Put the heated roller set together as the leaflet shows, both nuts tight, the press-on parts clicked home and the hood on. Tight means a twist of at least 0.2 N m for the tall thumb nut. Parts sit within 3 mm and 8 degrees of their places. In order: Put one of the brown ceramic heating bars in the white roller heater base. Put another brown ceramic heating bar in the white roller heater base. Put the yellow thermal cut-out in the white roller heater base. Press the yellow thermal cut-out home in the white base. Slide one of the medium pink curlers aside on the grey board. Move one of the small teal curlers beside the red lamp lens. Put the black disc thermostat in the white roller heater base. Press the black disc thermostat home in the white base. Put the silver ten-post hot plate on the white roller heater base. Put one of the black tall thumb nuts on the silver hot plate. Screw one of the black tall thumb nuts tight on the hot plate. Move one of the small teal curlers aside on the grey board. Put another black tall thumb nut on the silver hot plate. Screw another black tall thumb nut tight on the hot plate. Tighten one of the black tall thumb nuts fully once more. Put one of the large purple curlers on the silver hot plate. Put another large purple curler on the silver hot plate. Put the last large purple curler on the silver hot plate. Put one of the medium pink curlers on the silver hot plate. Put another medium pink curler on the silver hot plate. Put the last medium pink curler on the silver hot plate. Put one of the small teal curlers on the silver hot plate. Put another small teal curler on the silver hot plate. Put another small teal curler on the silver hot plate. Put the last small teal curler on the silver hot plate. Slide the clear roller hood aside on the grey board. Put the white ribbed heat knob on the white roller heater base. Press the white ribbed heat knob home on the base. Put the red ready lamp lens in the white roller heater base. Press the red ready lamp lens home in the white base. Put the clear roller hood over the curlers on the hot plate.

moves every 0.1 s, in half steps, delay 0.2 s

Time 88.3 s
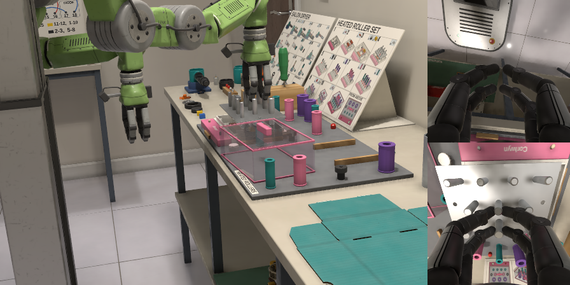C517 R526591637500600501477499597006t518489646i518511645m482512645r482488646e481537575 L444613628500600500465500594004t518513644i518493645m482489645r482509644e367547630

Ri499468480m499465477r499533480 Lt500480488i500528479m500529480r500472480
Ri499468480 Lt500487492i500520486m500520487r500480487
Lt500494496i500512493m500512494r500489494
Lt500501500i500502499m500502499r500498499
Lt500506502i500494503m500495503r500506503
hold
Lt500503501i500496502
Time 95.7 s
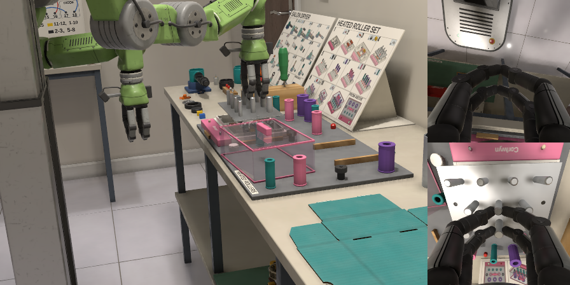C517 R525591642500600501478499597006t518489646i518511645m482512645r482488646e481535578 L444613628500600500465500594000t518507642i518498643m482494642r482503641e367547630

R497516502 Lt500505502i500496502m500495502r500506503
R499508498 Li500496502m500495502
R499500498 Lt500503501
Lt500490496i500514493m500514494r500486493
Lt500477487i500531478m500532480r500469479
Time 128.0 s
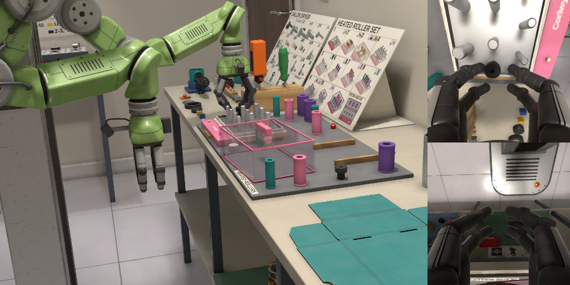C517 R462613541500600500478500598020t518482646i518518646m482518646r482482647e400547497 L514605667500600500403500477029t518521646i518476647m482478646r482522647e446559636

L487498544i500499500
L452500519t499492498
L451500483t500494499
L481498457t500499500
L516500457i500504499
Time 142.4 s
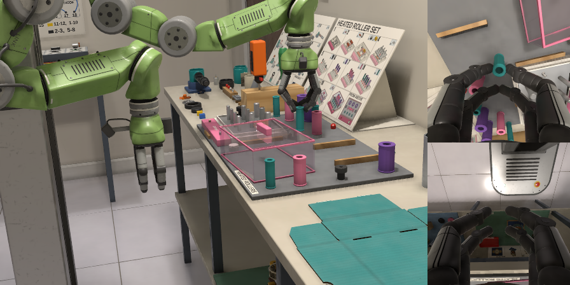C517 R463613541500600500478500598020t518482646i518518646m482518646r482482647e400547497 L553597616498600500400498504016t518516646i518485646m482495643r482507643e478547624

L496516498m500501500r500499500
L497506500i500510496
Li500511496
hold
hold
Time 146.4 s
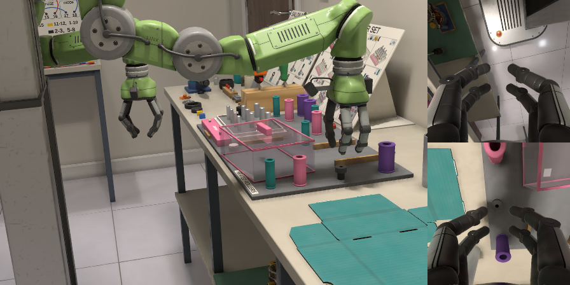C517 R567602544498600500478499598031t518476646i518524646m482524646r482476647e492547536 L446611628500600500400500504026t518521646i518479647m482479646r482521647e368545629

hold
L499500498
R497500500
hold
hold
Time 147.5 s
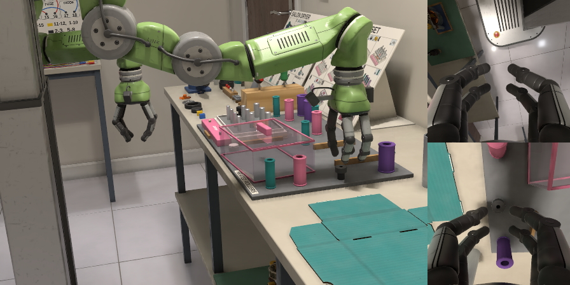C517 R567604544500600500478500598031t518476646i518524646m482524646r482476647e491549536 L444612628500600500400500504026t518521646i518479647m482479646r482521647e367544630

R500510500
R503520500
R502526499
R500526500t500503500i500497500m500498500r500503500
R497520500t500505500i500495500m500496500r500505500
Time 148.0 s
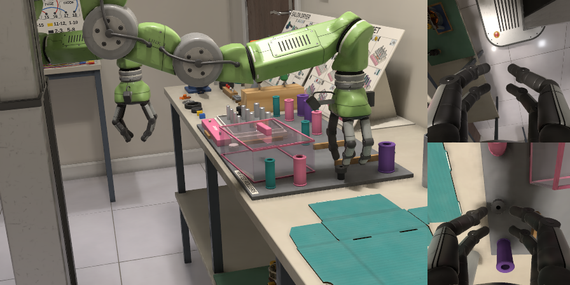C517 R568607545500600500478500598031t518476646i518524646m482524646r482476647e491549536 L444612628500600500400500504026t518521646i518479647m482479646r482521647e367544631

R497512500m500496500r500505500
Rt500503500i500496500m500496500r500504500
Rt500504498i500494498m500494498r500506498
Rt500512495i500482493m500483494r500517493
Rt500519492i500473488m500475489r500525488
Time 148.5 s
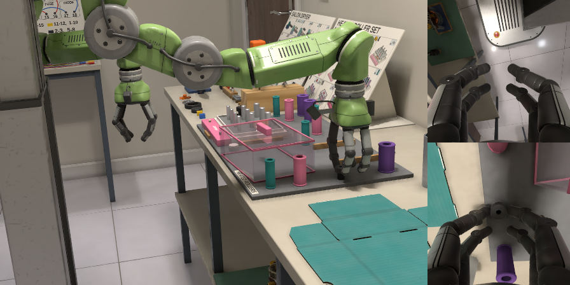C517 R568611544500600500478500598022t518481646i518519647m482518646r482482646e491551536 L444612628500600500400500504026t518521646i518479647m482479646r482521647e367544631

R498496501t500516493i500476489m500482491r500518491
R498480501t500516494i500477490m500491496r500509496
R497460507500504500500t500514495i500481492m500495498r500506498
R496444532500516500500t500512496i500483494m500497499r500503499
R493436562500530500500t500510497i500485495m500499500r500502500
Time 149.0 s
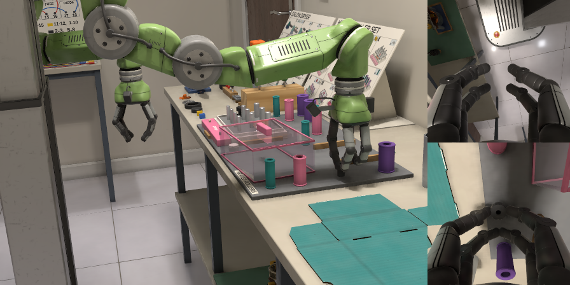C517 R568607545500600500479500598019t518482646i518518646m482506642r482495641e491549537 L444612628500600500400500504026t518521646i518479647m482479646r482521647e367544631

R487448588500542500500t500509497i500488496m500500501r500500501
R482470604500550500500t500508498i500489497m500502501r500498501
R475484609501554502500t500506498i500492497m500504501r500496501
R468490607501558502500t500505499i500494498m500505502r500495502
R459494604500560500500t500504499i500495499m500506502r500494502
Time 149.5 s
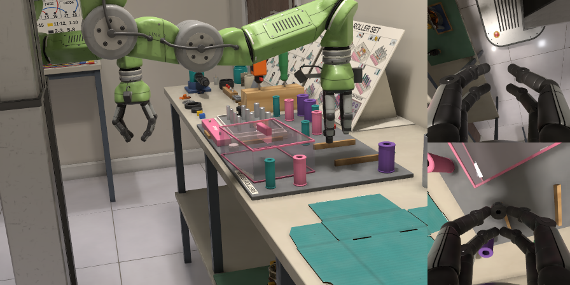C517 R564596569500600499519500598020t518482647i518518646m482509643r482492643e491542545 L444612628500600500400500504026t518521646i518479647m482479646r482521647e367544631

R452494601502562499500t500503499i500496499m500505502r500495502
R444494597503562500500t500502499i500497499m500504501r500496501
R439492593503562500500m500503501r500497501e478490531
R433492588503560500500i500496499e473494527
R425494584503560500500t500505498i500492498m500497499r500503499 Le501504502
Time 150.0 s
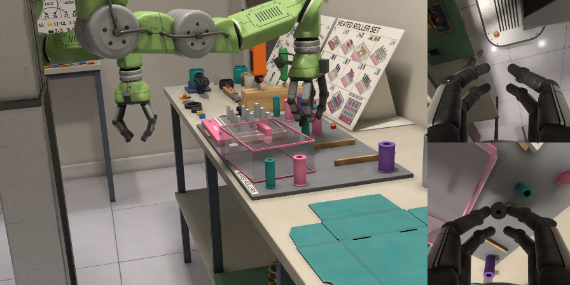C517 R552595594500600499566500575022t518481647i518519647m482515645r482486645e487538553 L444612628500600500400500504026t518521646i518479647m482479646r482521647e367544631

R420494577500556500500t500507498i500490497m500494498r500506498
R417498570501550502500t500508498i500489497m500494498r500506498
R428510557503542500500
R442526539501532502500t500506498i500491497m500499500r500501500
R466530522501518502500t500505498i500493498m500502501r500498501
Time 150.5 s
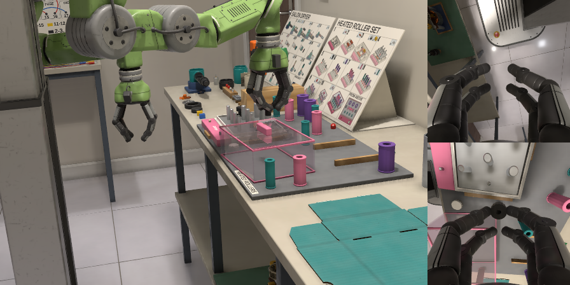C517 R531594616501600500595499533020t518482647i518519647m482511644r482490644e478536560 L444612628500600500400500504026t518521646i518479647m482479646r482521647e367544631

R487530507t500504498i500495498m500504501r500496501
R499518498t500503499i500496499m500505501r500495502
Ri500496499m500504501
hold
Ri500494498m500499500r500500499
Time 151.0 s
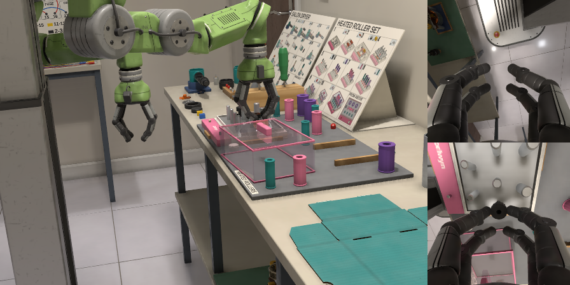C517 R525600620500600500598500522022t518482647i518519647m482515645r482486645e475538561 L444612628500600500400500504026t518521646i518479647m482479646r482521647e367544631

Rm500499500r500501500
hold
Rt500504499
R500500497
Ri500495499m500501500r500499500
Rt500503499i500496499
Ri500497499m500502500r500498500
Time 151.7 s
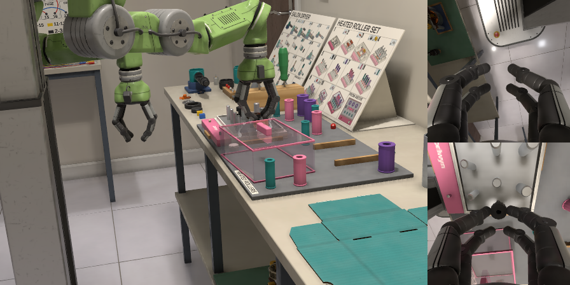C517 R525600620500600500598500522021t518482647i518519647m482515645r482487646e475538561 L444612628500600500400500504026t518521646i518479647m482479646r482521647e367544631

Rt500502499
Rr500498500
R500502500t500504499i500494499m500499500r500501500
R500506500t500506498i500490497m500495499r500505498
R500508500t500508497i500488496m500492498r500508497
R500508500i500489496m500495498r500505498
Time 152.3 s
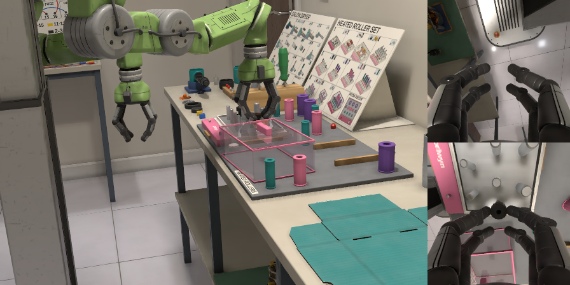C517 R525601620500600500598500522022t518482647i518519647m482517645r482484646e475538561 L444612628500600500400500504026t518521646i518479647m482479646r482521647e367544631

R499508498t500506498i500492497m500499499r500501500
R499508498t500504499i500494498m500503501r500497501
R499508498t500503500i500495499m500505502r500496502
R499508498i500495499r500496502
R499508498t500503499i500496499m500503501r500497501
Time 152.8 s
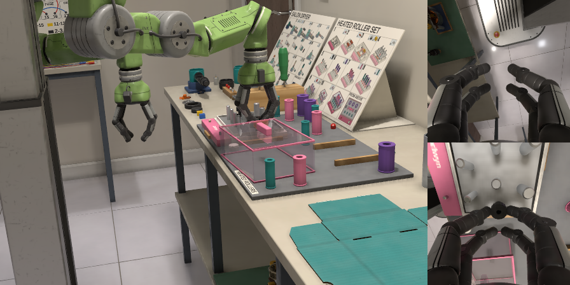C517 R525603620500600500598500522021t518482647i518519647m482512644r482489644e475539562 L444612628500600500400500504026t518521646i518479647m482479646r482521647e367544631

R502506499m500503501r500497501
R500504497t500502499i500497499
hold
Rt500503499i500497499m500499500
Rt500504499i500495499r500502500
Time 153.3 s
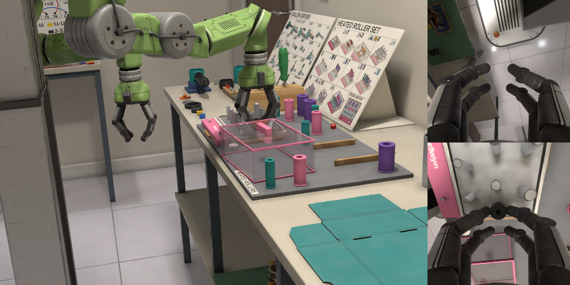C517 R525605620500600500598500522022t518481647i518519647m482517646r482485646e475540562 L443612628500600500400500504026t518521646i518479647m482479646r482521647e367544631

Rt500502500i500498500r500501500
Rt500500501i500500501m500501500r500499500
Rt500499500i500501500m500502500
Rt500498499i500502499m500503500r500497500
Rt500497499i500502499m500504500r500497500
Ri500503500r500497500
Ri500501500r500496500
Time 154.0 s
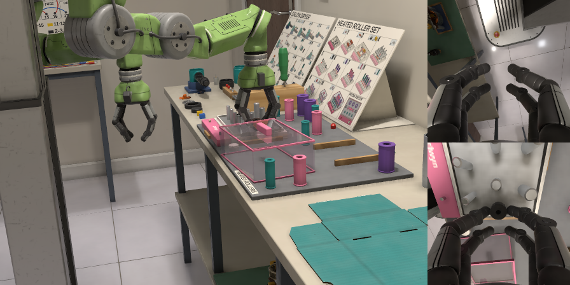C517 R525605620500600500598500522025t518479647i518520646m482518646r482483646e475540561 L444612628500600500400500504026t518521646i518479647m482479646r482521647e367544631

Rm500502500
R499500498r500497500
R499502498
R490502500500502500500
R476500508
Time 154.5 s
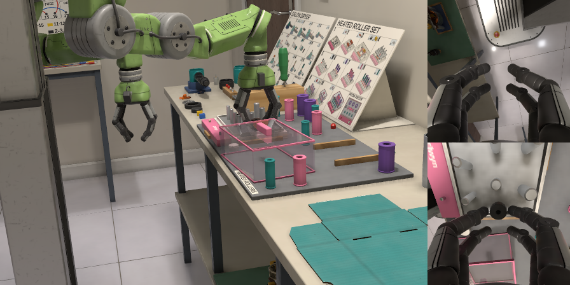C517 R525605620500600500598500522028t518478647i518522646m482521646r482479646e475540561 L444612628500600500400500504026t518521646i518479647m482479646r482521647e367544631

R475500493
R488500459m500500501
R517500451i500492499
R548502478i500488498
R550500518i500495499
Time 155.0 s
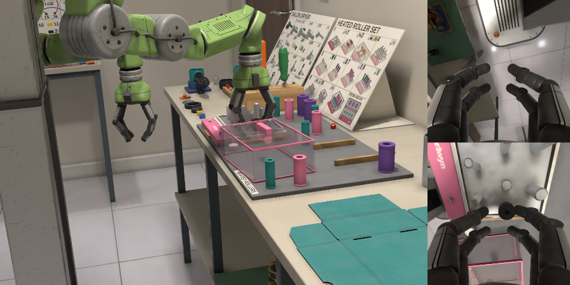C517 R522605616500600500598500521035t518478647i518528648m482522646r482478646e472541557 L444612628500600500400500504026t518521646i518479647m482479646r482521647e367544631

R519500550i500499500
R479500547i500501500
R449496525t502507499
R451496483t502509498i500501500
R477498448t501503499
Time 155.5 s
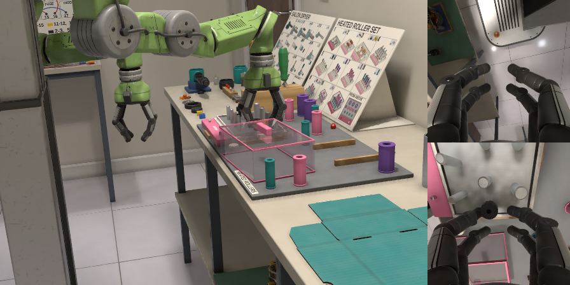C517 R526606622500600499598500521031t518474647i518521646m482522647r482478646e475539563 L444612628500600500400500504026t518521646i518479647m482479646r482521647e367544631

R515502445
R550502477t500499501i500489498
R553498519i500495499
R519500550i500499500
R478500548
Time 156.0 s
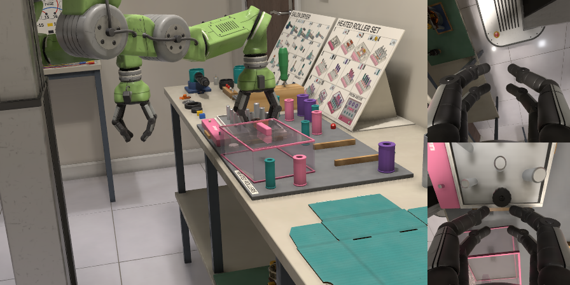C517 R528605615500600500598500521027t519479647i518522646m482522647r482478646e477539561 L443612628500600500400500504026t518521646i518479647m482479646r482521647e367544631

R447496529t501506498
R451496486t501508497
R477500448t500502499
R515502445
R549502475t500499501i500489498
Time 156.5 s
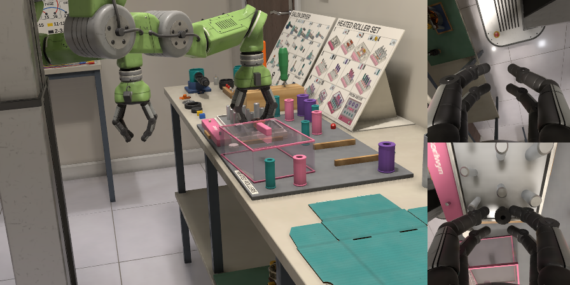C517 R522605621501600500598499521032t518479646i518528648m482522647r482478646e473539561 L444612628500600500400500504026t518521646i518479647m482479646r482521647e367544631

R552500517
R520500552i500499500
R479500550e500502524 Le500498500
R447496529
R451498486t502509498
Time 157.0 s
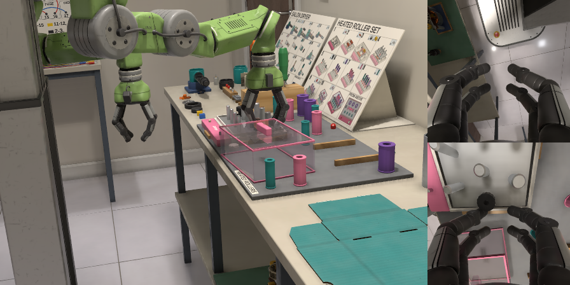C517 R529606618499600498598501521032t517473648i518521647m482522647r482478646e478538563 L444612628500600500400500504026t518521646i518479647m482479646r482521647e367544631

R477500448t500503499
R514502443
R550502474t500499500i500489497
R552500517i500494498
R519500550i500499500
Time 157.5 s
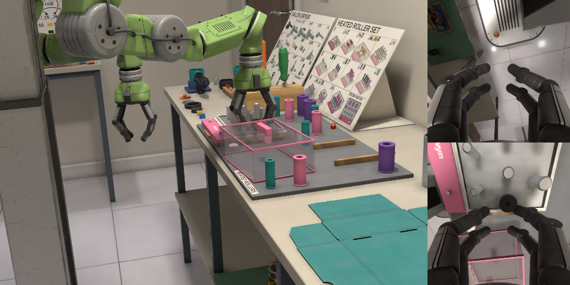C517 R524605614500600500598500521029t518479646i518524647m482522647r482478646e474540558 L443612628500600500400500504026t518521646i518479647m482479646r482521647e367544631

R479500550
R447496529
R451498486t501509498
R477500448t500503500
R515502445
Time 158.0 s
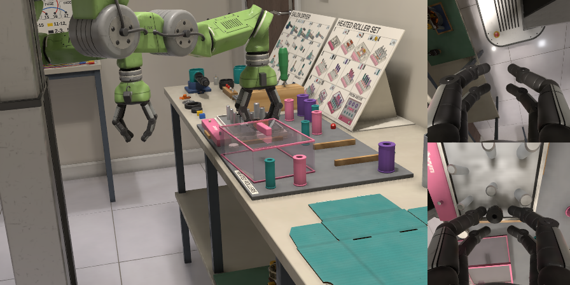C517 R524605622500600499598500521030t518476647i518522647m482522647r482478646e475539563 L444612628500600500400500504026t518521646i518479647m482479646r482521647e367544631

R549502475t500499500i500489497
R552498517i500494499
R519500550t500499500i500499500
R479500550
R447496529
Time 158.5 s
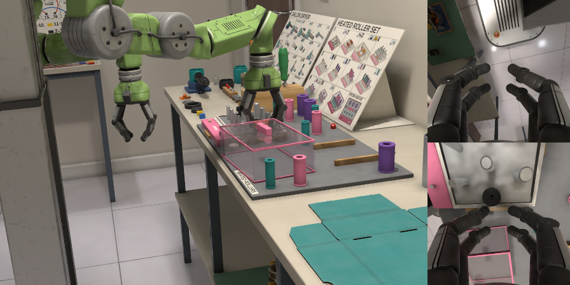C517 R530606617500600499598500521028t518477647i518521646m482522647r482478646e478538563 L444612628500600500400500504026t518521646i518479647m482479646r482521647e367544631

R452498488t502509498
R483500453t500503499
R505502449
R505502469t500499501i500490498
hold
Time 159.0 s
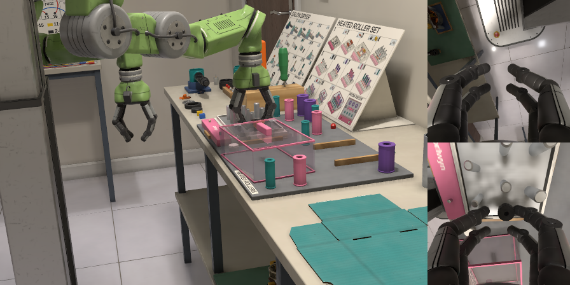C517 R522605618501600500598499521034t519479646i518530648m482522647r482478646e472539559 L443612628500600500400500504026t518521646i518479647m482479646r482521647e367544631

Rt500499500i500498499
Ri500501500
hold
R503500498
R527500500
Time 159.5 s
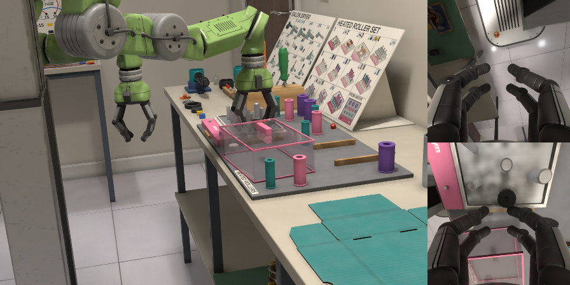C517 R523605615500600500598500521027t518478647i518521646m482522647r482478646e472540557 L444612628500600500400500504026t518521646i518479647m482479646r482521647e367544631

R549498509
R532498534
R496500552
R459498539e484506509 Le500498500
R445496510t502509498
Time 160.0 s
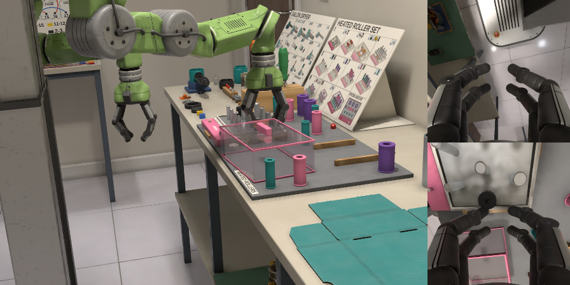C517 R530606617500600499598501521029t518476647i518522646m482522647r482478646e477538562 L444612628500600500400500504026t518521646i518479647m482479646r482521647e367544631

R463500465
R494500443t500501500
R533502457i500491498
R557500494i500489498
R538498536i500497499
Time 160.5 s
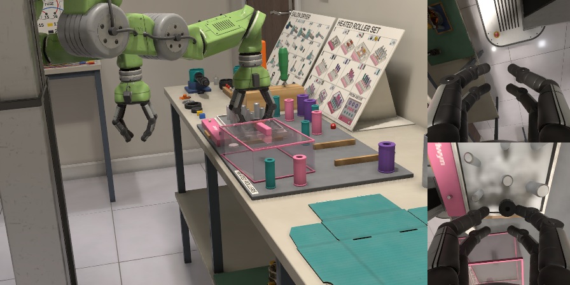C517 R523606615500600500598500521032t518479646i518527647m482522647r482478646e473540558 L444612628500600500400500504026t518521646i518479647m482479646r482521647e367544631

R499500557
R460498541t501501500i500501501
R444496511t502508499i500501501
R462500464t501506499
R494500443t500501500
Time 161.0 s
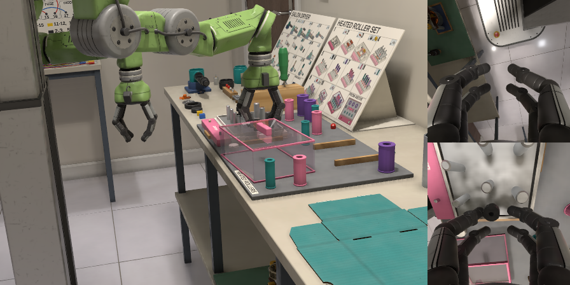C517 R526605622500600500598500521031t518474647i518521646m482522647r482478646e476538564 L444612628500600500400500504026t518521646i518479647m482479646r482521647e367544631

R534504458i500490498
R556500496t500499500i500489498
R537498538i500497499
R498500556
R462498540i500501500
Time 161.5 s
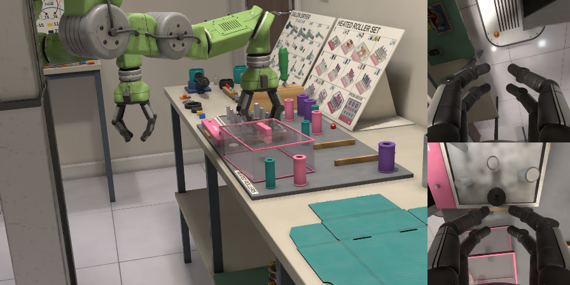C517 R529605616500600500598500521026t518479647i518521647m482522647r482478646e477538562 L443612628500600500400500504026t518521646i518479647m482479646r482521647e367544631

R445496510t502509498i500501500
R462500464i500501500e464518460
R492500441t501500500
R531502458t500499500i500491498
R556500496i500490498
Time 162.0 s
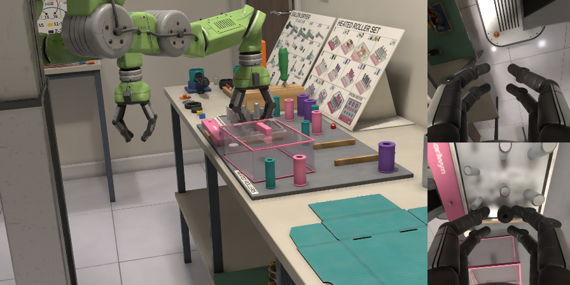C517 R522605620501600500598499521034t518479646i518530648m482522647r482478646e472539560 L444612628500600500400500504026t518521646i518479647m482479646r482521647e367544631

R538500536i500497500
R501500556
R460498541i500501501
R443496509t502509499i500501500
R462500464t501505499
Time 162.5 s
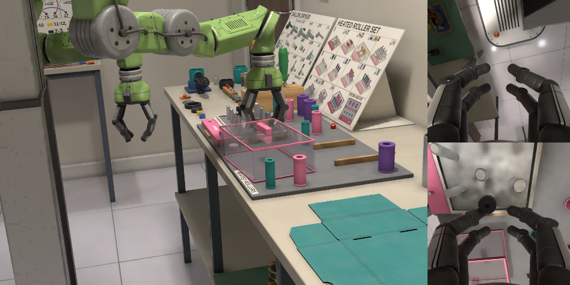C517 R528606620499600499598501522035t517470648i518521647m482522647r482478646e478538563 L444612628500600500400500504026t518521646i518479647m482479646r482521647e367544631

R495500442
R534502458t500499500i500490498
R556500496i500490498
R537498538i500497499
R499500557
